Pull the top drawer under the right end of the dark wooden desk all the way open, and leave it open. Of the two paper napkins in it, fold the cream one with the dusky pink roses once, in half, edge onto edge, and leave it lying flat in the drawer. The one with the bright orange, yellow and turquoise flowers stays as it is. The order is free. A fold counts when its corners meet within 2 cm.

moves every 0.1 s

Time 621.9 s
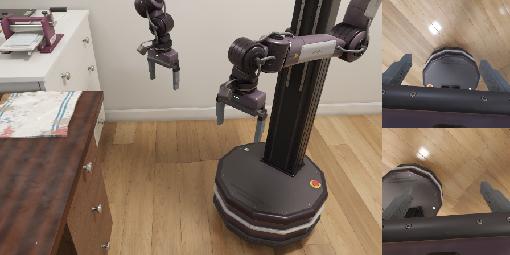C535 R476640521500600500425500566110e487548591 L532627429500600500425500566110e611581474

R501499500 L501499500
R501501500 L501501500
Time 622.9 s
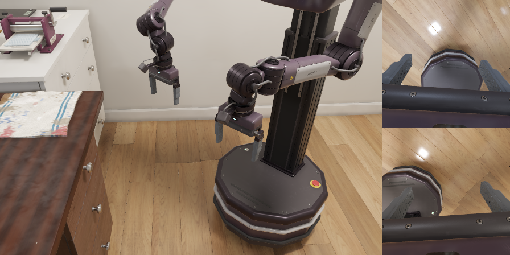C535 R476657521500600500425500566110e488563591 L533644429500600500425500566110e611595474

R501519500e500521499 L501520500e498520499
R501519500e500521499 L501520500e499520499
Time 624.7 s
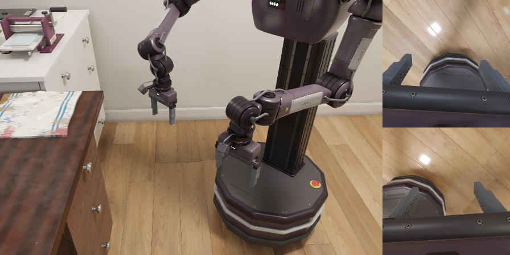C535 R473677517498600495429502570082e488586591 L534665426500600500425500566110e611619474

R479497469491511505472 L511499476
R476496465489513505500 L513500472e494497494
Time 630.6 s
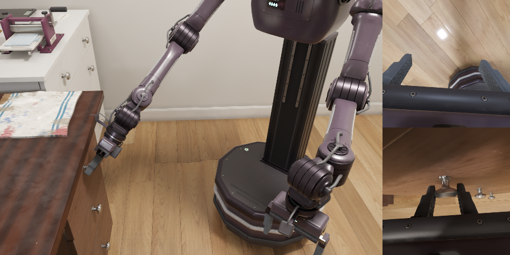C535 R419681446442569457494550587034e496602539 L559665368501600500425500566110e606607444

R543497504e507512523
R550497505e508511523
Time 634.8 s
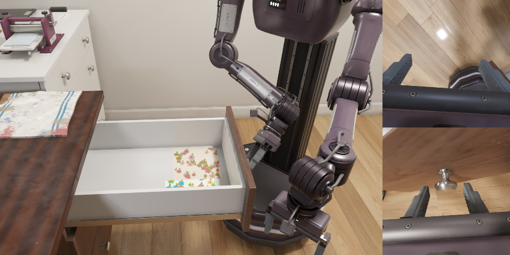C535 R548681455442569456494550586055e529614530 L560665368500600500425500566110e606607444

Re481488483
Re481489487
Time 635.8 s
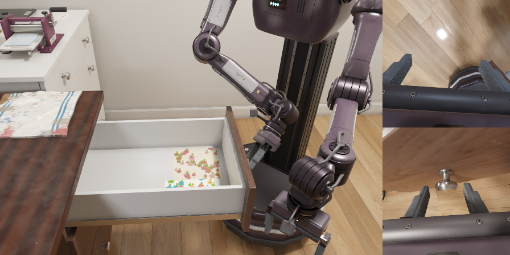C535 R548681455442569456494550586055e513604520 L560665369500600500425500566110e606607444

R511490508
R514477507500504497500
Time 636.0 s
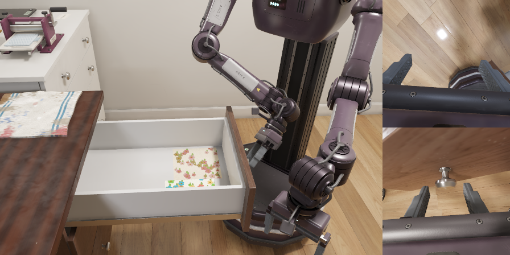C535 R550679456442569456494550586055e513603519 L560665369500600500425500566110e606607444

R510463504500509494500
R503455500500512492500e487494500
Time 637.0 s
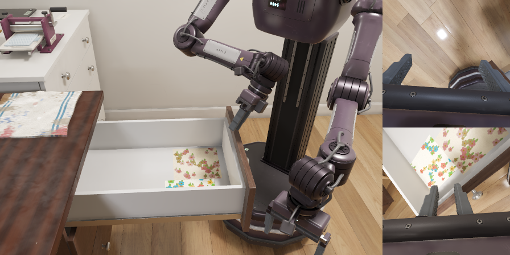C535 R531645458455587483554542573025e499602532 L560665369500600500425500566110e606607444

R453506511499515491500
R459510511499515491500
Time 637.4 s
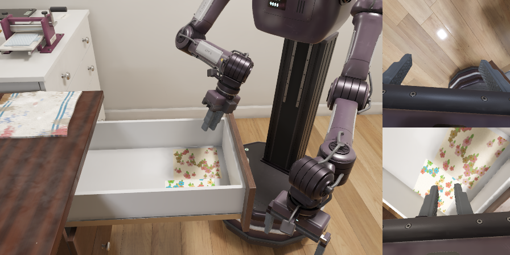C535 R513650463465593492575533558025e501608546 L560665369500600500425500566110e606607444

R476521509500515490500
R479523509499515491500
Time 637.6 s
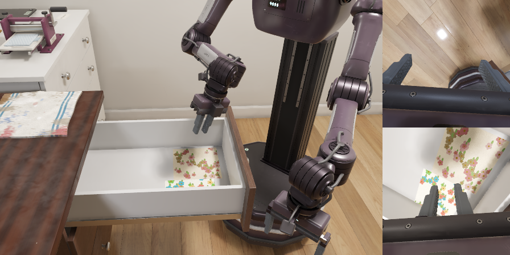C535 R507654464473596496583526549025e507612549 L560665369500600500425500566110e606607444

R481524509499515491500
R481524509499516490500
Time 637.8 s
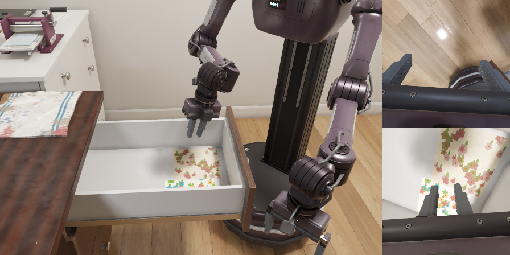C535 R503660466479598498590520538025e514615551 L560665369500600500425500566110e606607444

R481523509499516490500
R481523509500515491500
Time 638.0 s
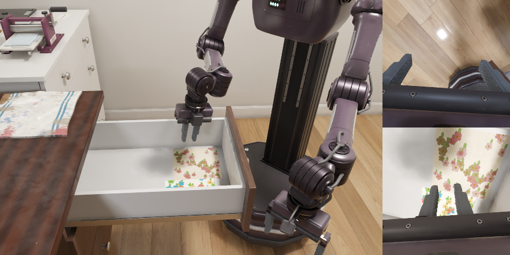C535 R498665468487599499596512527025e521618550 L560665369500600500425500566110e606607444

R482522509500514491500
R485519507499512492500
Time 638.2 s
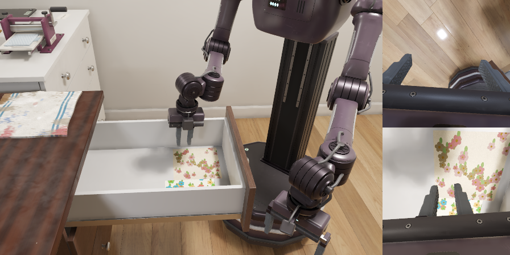C535 R494670470495600501599505516025e527619547 L560665369500600500425500566110e606607444

R489514506499509494500
R493507503500506497500
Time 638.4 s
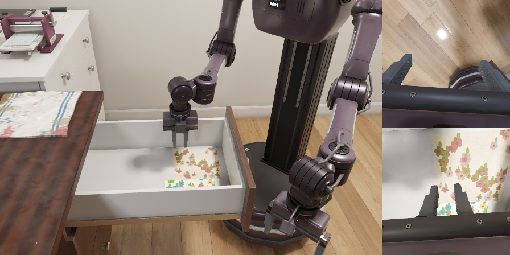C535 R492674471500600500600500509025e531619544 L560665369500600500425500566110e606607444

R497502501
hold
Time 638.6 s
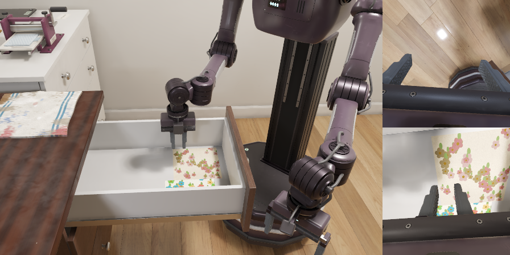C535 R491675471501600501600499506025e531619543 L560665369500600500425500566110e606607444

R500499501
hold
hold
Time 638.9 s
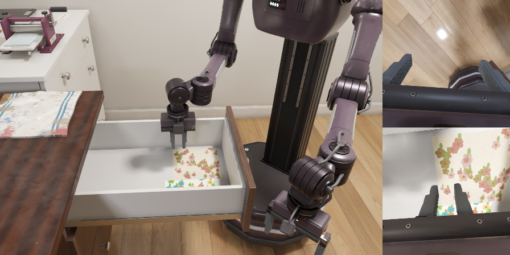C535 R491675471500600501600500507025e531619543 L560665369500600500425500566110e606607444

hold
Re504501504
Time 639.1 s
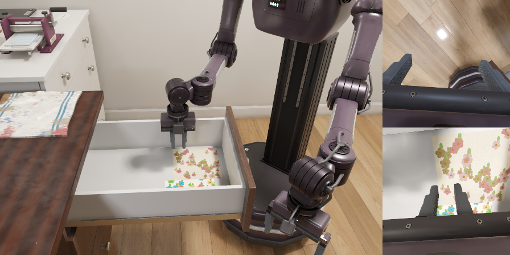C535 R491675471500600501600500507025e531619543 L560665369500600500425500566110e606607444

hold
R500502501e506501503
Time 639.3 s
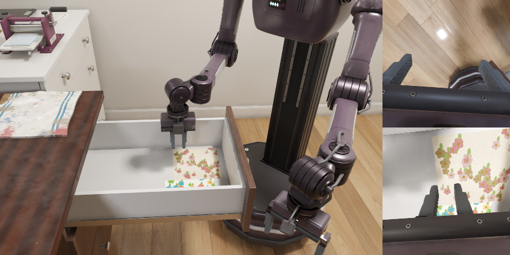C535 R491675471500600501600500507025e532619545 L560665369500600500425500566110e606607444

R498509500e509501499
R496518501 L500499501
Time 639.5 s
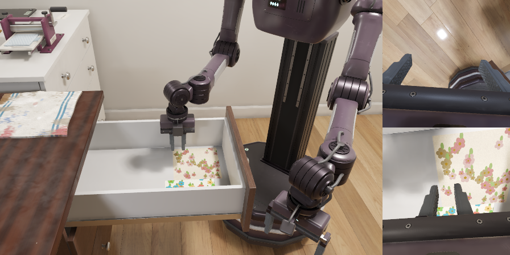C535 R490678471500600501600500507025e534620546 L560665369500600500425500566110e607607444

R495527500
R495531500
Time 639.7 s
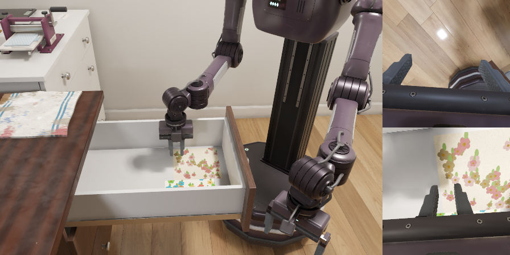C535 R489684471501600501600499507025e537619543 L560665369500600500425500566110e606607444

R497526500
R499519501
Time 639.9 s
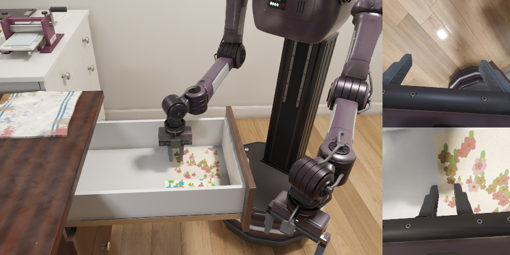C535 R488690471501600501600499507025e539619540 L560665368500600500425500566110e606607444

R500513501
R500508501
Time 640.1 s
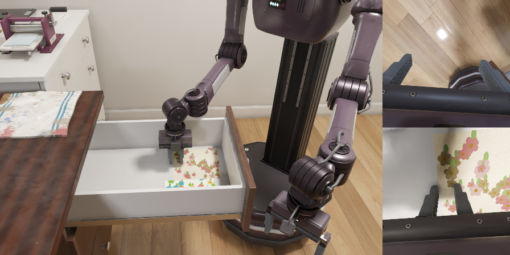C535 R488693471501600501600499507025e539619539 L560665369500600500425500566110e606607444

R500503500
R500501501
hold
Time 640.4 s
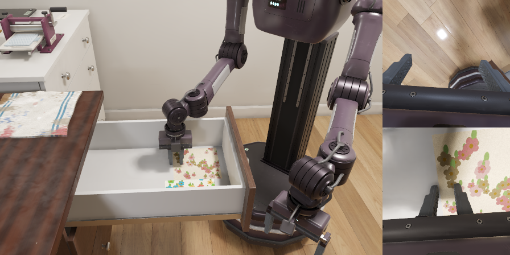C535 R488693471501600501600499507025e540618539 L560665369500600500425500566110e606607444

hold
R500499501
R500497501
R499497501
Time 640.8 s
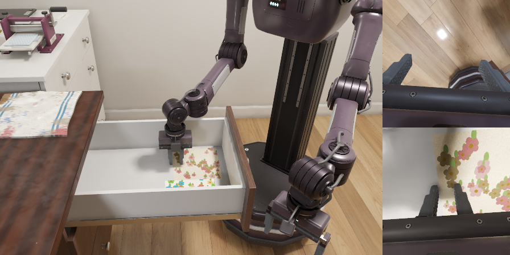C535 R488693471500600501600499507025e540619539 L560665369500600500425500566110e606607444

hold
R499500501
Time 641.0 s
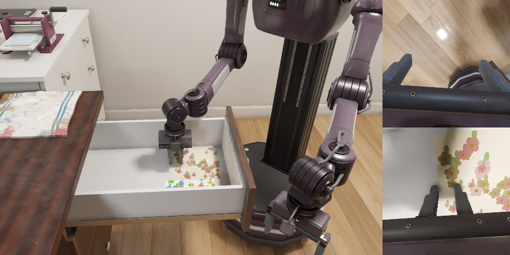C535 R488692471500600501600500507025e540619539 L560665368500600500425500566110e606607444

hold
hold
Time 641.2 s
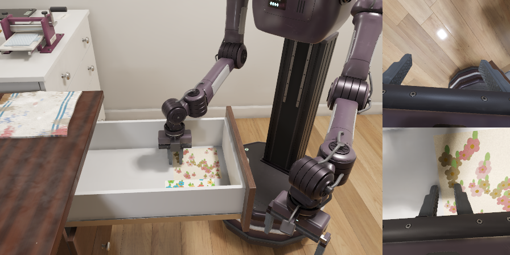C535 R488693471500600501600500507025e539619539 L560665369500600500425500566110e606607444

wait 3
R500500501
R500501500
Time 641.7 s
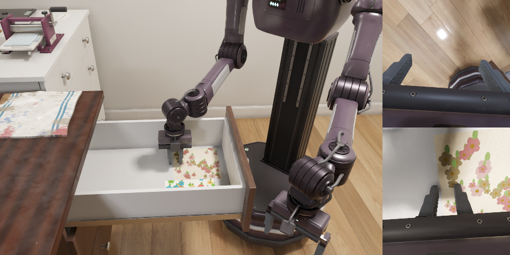C535 R488693471500600501600500507025e539619539 L560665369500600500425500566110e606607444

R500500500
hold
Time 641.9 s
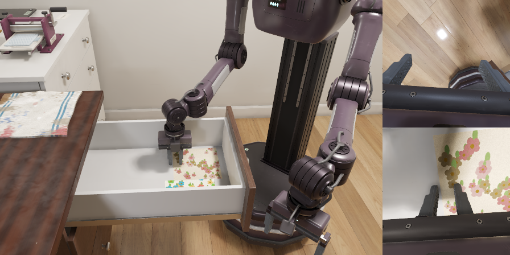C535 R488693470500600501600500507025e539618539 L560665369500600500425500566110e606607444

hold
hold
R500500501500500500497
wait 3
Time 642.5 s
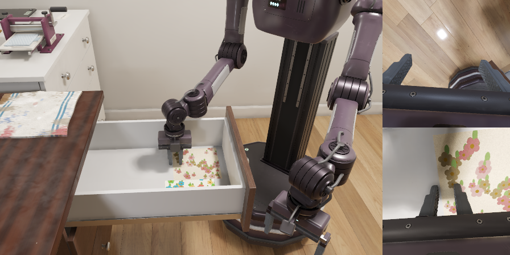C535 R488693470500600501600500507022e539618538 L560665369500600500425500566110e606607444

hold
R500500501499500500497
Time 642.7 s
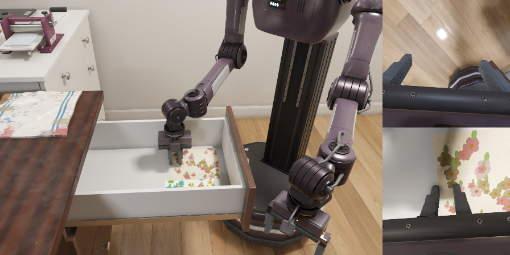C535 R488693470500600501600499507019e539618538 L560665369500600500425500566110e606607444

hold
R500500501500500500497
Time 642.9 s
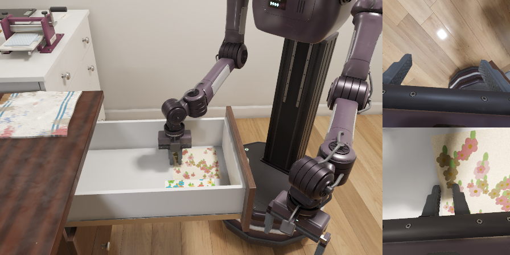C535 R488693470501600500600499507016e540618539 L560665369500600500425500566110e606607444

hold
R500500501500500500497
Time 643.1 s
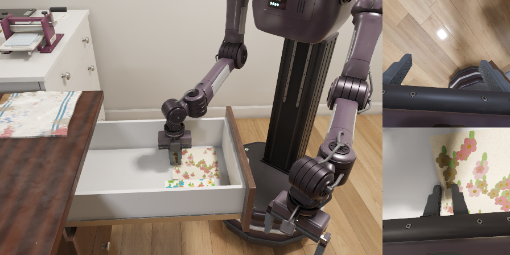C535 R488693470501600500600499507013e540618538 L560665369500600500425500566110e606607444

hold
R500500501500500501497
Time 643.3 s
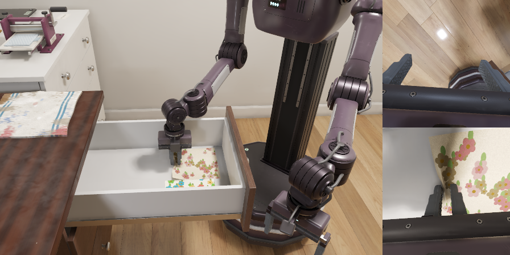C535 R488693470501600500600499507010e540618538 L560665369500600500425500566110e606607444

hold
R500500501500500500497
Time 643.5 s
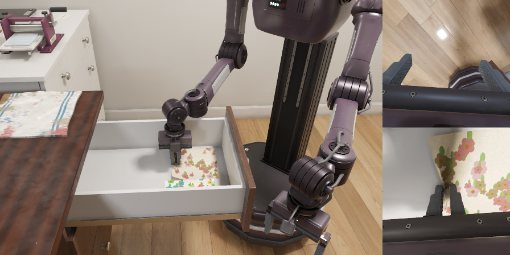C535 R488693470500600500600500507005e540618539 L560665369500600500425500566110e606607444

R500500501
R500500501500500500497
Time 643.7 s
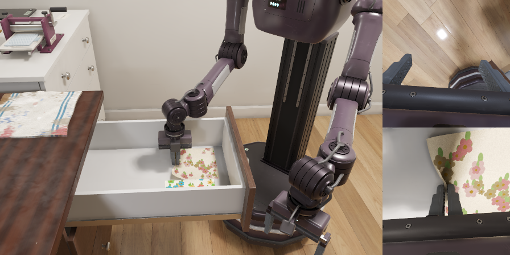C535 R488693470500600500600500507002e540618539 L560665369500600500425500566110e606607444

hold
hold
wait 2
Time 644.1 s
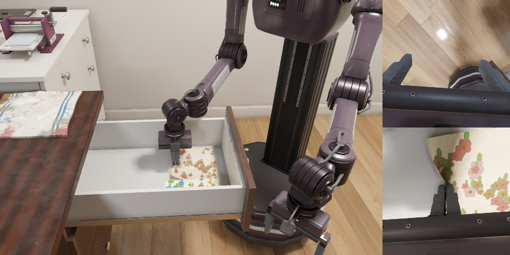C535 R488693470500600501600500507002e540618539 L560665369500600500425500566110e606607444

R496499501500500500508
R492497501
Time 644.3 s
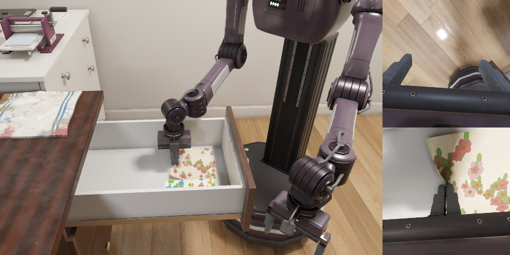C535 R487693471500600501600500507002e539618538 L560665369500600500425500566110e606607444

R490497500
R490498500
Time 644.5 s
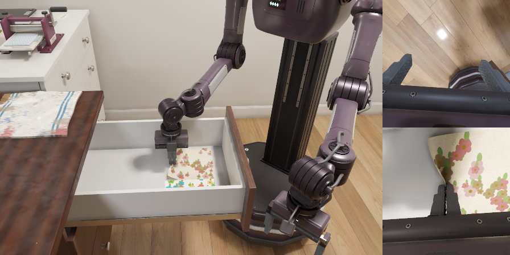C535 R484692470500600501600500507002e538618538 L560665369500600500425500566110e606607444

R494498500
hold
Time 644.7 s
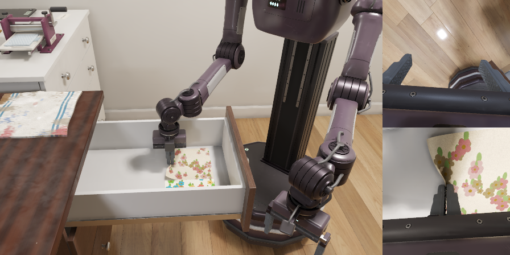C535 R483692470500600501600500507002e537618537 L560665369500600500425500566110e606607444

R500499501
hold
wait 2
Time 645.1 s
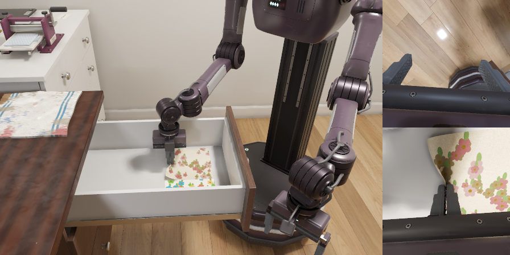C535 R483692470500600501600500507002e537618537 L560665369500600500425500566110e606607444

R503492501
R505484501
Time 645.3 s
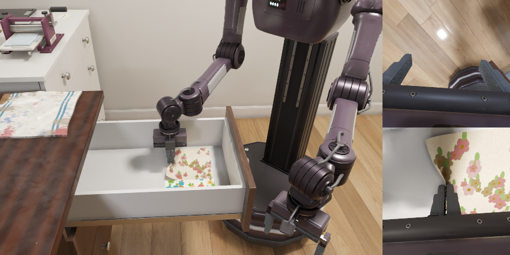C535 R484690470500600500600500507002e537618538 L560665369500600500425500566110e606607444

R508480501500500501500
R510479502500500502500
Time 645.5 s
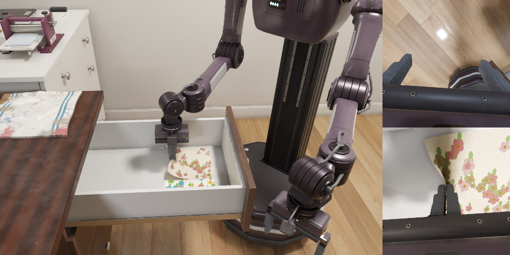C535 R486685470499600500600501507002e537619540 L560665369500600500425500566110e606607444

R513481502500500503500
R515483501499500505500
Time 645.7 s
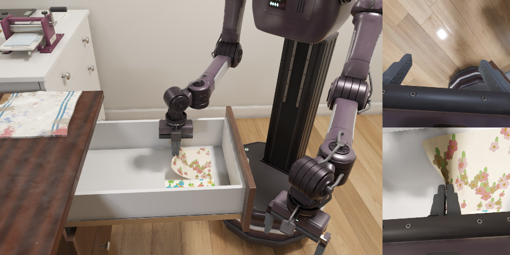C535 R489681471496600500600504507002e536619544 L560665369500600500425500566110e606607444

R517487501499500505500
R519489502500500505500
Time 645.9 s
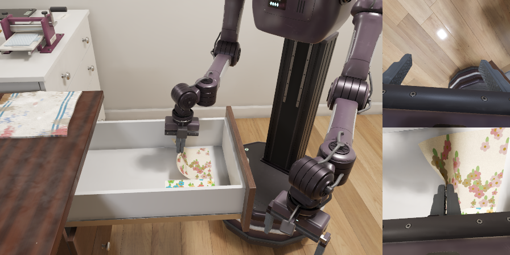C535 R493678471492600499599508507002e535620548 L560665369500600500425500566110e606607444

R521492502500500505500
R521496502500500506500
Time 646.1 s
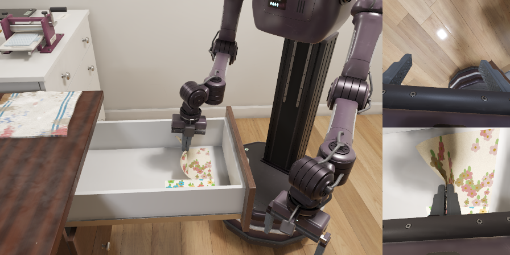C535 R498677471488599499599512507002e533620551 L560665369500600500425500566110e606607444

R521499502500500506500
R521502502499500505500
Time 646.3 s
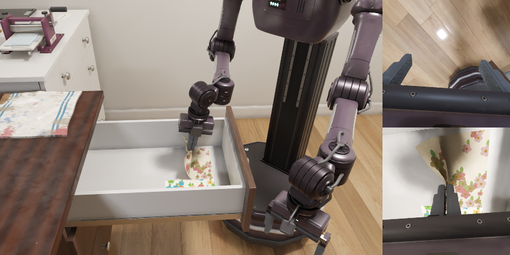C535 R502677471483599499598517507002e531620554 L560665369500600500425500566110e606607444

R521506502499500505500
R520509502500500505500
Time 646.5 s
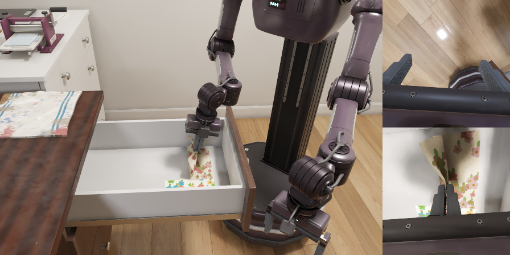C535 R507679472479598499598521506002e530620555 L560665369500600500425500566110e606607444

R516511502500500504500
R513511501500500502516
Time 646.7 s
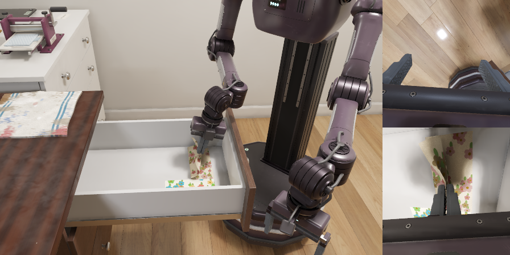C535 R510682472477597499597523506002e530620555 L560665369500600500425500566110e606607444

R509507501
hold
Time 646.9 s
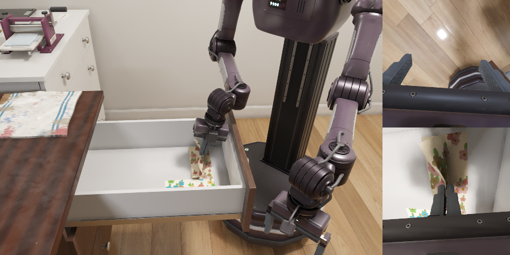C535 R512683472476597499597524506004e531620555 L560665369500600500425500566110e606607444

hold
hold
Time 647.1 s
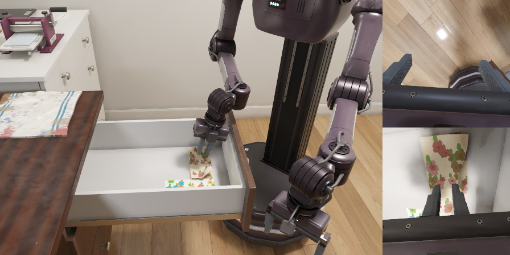C535 R511683472476597499597524506018e531620555 L560665369500600500425500566110e606607444

hold
hold
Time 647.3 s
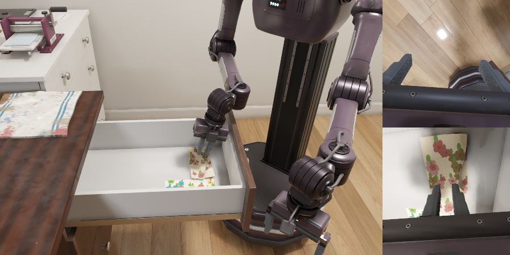C535 R511683472476597499597524506018e532620555 L560665369500600500425500566110e606607444

hold
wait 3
R500502500500500497482
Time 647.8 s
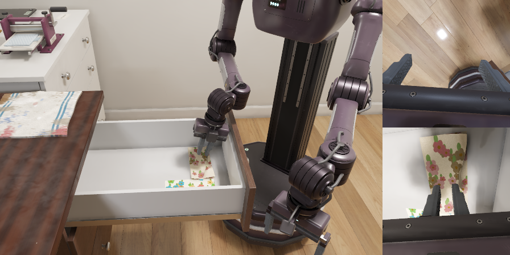C535 R511683472476597499597524507018e532620555 L560665369500600500425500566110e606607444

R500505500500500494500
R500509501500500489500
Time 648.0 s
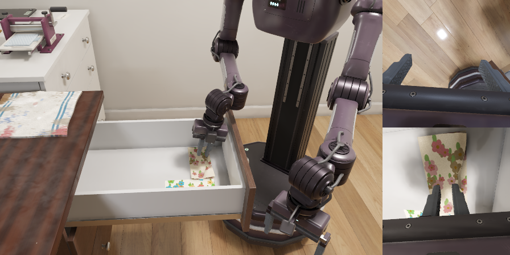C535 R511684472481598499598519507018e535621555 L560665369500600500425500566110e606607444

R499512501500500486500
R499514502501500488500
